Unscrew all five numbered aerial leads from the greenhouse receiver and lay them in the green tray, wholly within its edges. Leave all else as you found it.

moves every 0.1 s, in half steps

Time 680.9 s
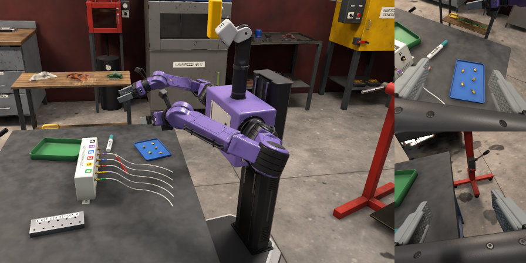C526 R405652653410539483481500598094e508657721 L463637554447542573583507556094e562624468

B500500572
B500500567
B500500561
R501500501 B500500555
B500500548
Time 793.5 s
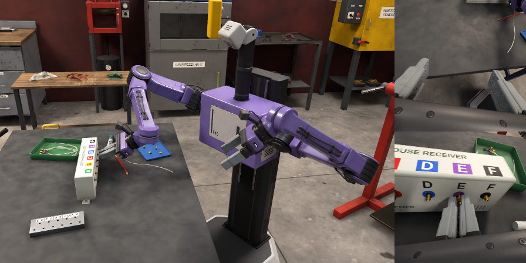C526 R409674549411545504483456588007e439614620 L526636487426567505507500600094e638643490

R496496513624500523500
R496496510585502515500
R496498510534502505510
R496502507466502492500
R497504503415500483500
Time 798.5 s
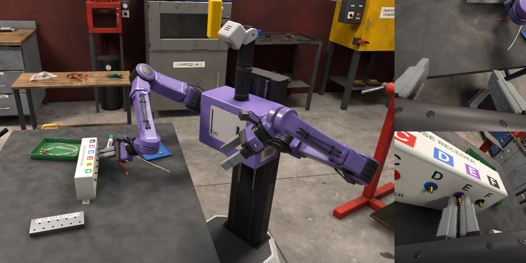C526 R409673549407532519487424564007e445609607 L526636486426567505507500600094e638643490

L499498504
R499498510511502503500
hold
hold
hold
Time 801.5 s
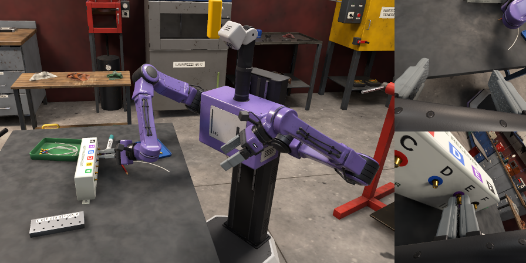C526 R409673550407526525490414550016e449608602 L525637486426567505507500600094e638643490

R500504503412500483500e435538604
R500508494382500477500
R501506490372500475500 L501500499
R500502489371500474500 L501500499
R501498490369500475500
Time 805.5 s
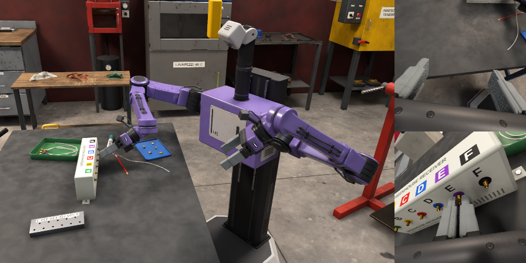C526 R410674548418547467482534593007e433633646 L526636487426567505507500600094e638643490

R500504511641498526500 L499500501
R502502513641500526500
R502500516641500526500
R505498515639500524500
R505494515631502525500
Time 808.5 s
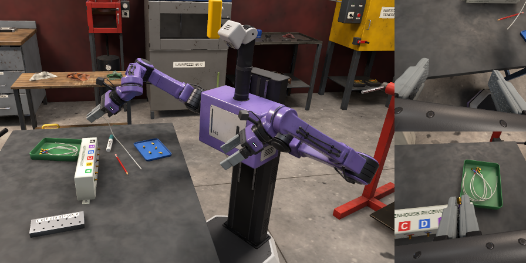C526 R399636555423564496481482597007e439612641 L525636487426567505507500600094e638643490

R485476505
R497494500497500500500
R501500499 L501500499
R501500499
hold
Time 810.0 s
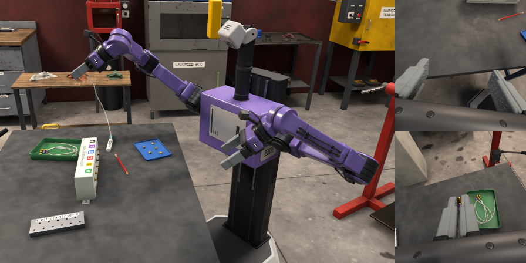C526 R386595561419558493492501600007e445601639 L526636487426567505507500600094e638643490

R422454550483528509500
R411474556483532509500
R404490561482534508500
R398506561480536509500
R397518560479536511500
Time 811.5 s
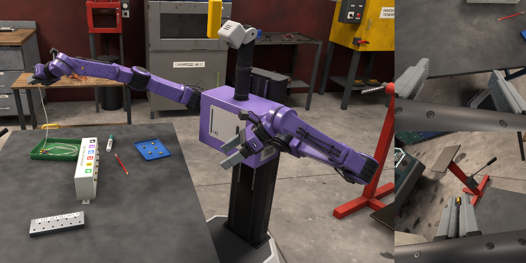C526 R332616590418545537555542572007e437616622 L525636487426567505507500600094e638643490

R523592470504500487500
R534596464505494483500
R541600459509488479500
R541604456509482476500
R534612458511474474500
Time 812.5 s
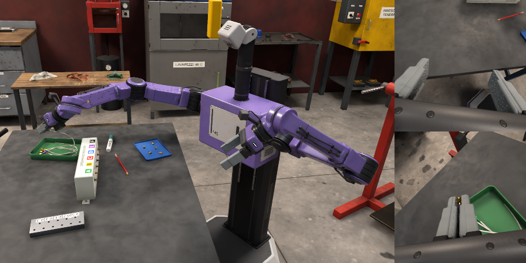C526 R341664573427565521538515591007e432632629 L525636487426567505507500600094e638643490

R497602486518464481500
R501590490519468482500
R503560494514478488500
R503528497507490496515
hold
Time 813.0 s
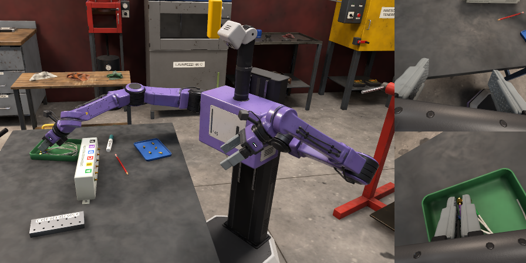C526 R341682571431571514520501598010e432638629 L525636487426567505507500600094e638643490

R500498500
R500498500
hold
hold
hold
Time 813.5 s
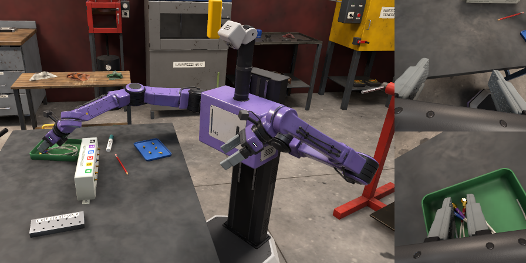C526 R341682571430570514520500598022e432638629 L525636487426567505507500600094e638643490

hold
hold
R500494500
R508470500
R517442502500500500503
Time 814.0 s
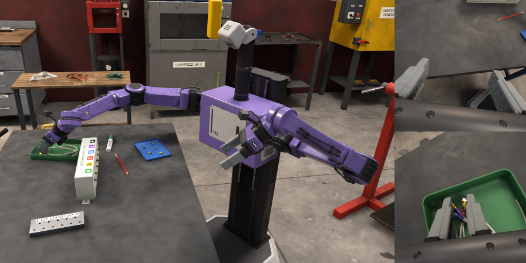C526 R341680571430570514520500598022e432637629 L525636487426567505507500600094e638643490

R527424506500498500500
R533420512500496500500
R540420516501496501500
R546420518501494501504
R553416520500494503500e510474553
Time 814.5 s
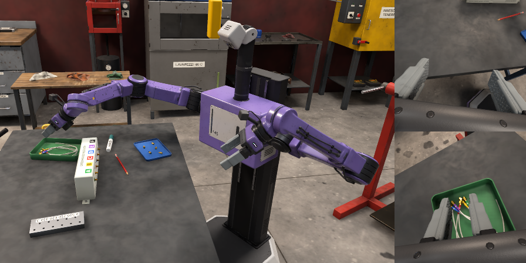C526 R349662573429570512517500599029e433629638 L525636487426567505507500600094e638643490

R559414520500492503513
R568414515500492503500
R578418510501492501523
R588424503501490501500
R595430496501488499525 L500500500
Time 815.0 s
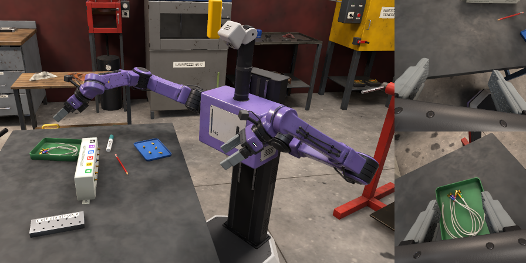C526 R363645576427568507511500599065e436623649 L525636487426567505507500600094e638643490

R600436490501488499500
R596442489501488499500
R566460491
hold
R507496498
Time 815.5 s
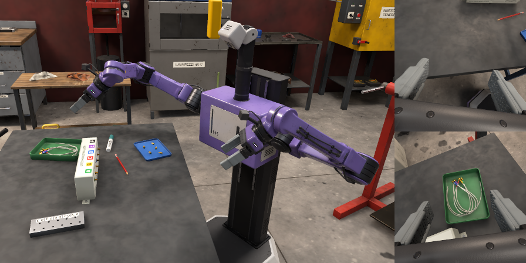C526 R383632575427568502502500600090e439618653 L526636487426567505507500600094e638643490

hold
R500500500
hold
R501500499
hold
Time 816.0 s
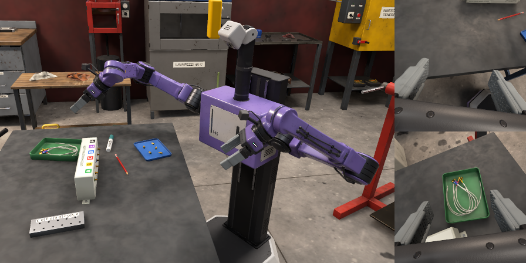C526 R383632574427568502502500600090e439618653 L525636487426567505507500600094e638643490

hold
hold
hold
hold
hold
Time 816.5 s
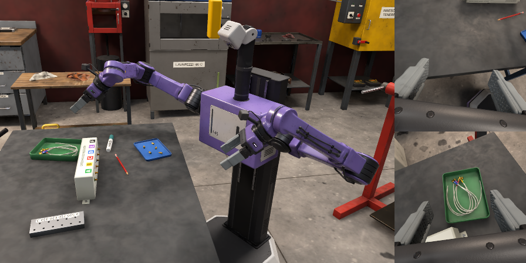C526 R383632574427568502502500600090e439618652 L525636487426567505507500600094e638643490

hold
hold
hold
hold
hold
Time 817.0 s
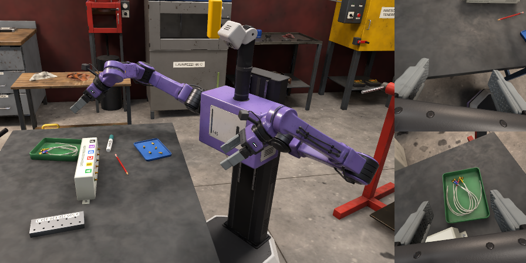C526 R382632574427568502502500600090e439618652 L525636487426567505507500600094e638643490

hold
hold
hold
hold
hold
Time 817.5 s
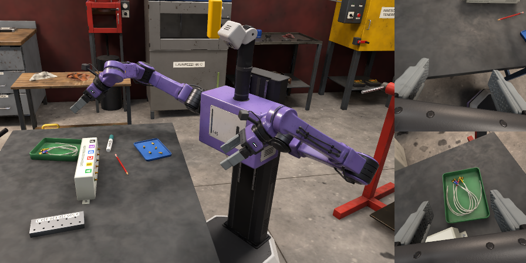C526 R382632574427568502502500600090e439618652 L525636487426567505507500600094e638643490

hold
hold
hold
hold
hold
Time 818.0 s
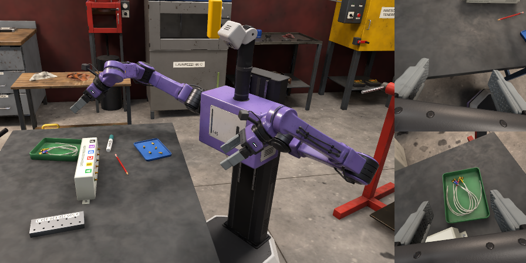C526 R382632574427568502502500600090e439618652 L525636487426567505507500600094e638643490

done
